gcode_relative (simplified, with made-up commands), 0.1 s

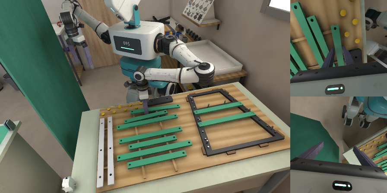R 310 -250 266, 0 0 -100, 0 100 0, 128. L 311 206 32, -1 1 -100, -79 -61 0, 34. Base. Camera 872 643 724, -61 -47 -64, -54 84 -10

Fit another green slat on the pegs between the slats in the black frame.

T2 G91 G1 X0.0 Y0.0 Z0.0 A0.0 B0.0 C0.0 S0.0
